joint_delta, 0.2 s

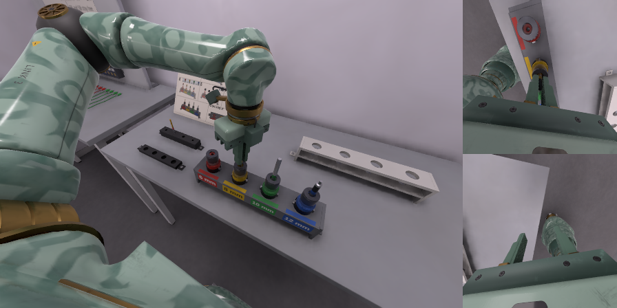R joints 115 94 -80 131 -128 140 53, 314 -403 1053, 0 0 -100, -92 -40 0, 55. L joints 125 40 -102 121 -103 101 -70, 407 143 1027, 0 0 -100, 89 -45 0, 7. Torso joints 275. Base. Head 28 46. Camera 163 38 1311, 61 33 -72, 48 -88 0

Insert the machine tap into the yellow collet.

R500499500500500500500500 L496500499499498497499493 B500500500 E499500
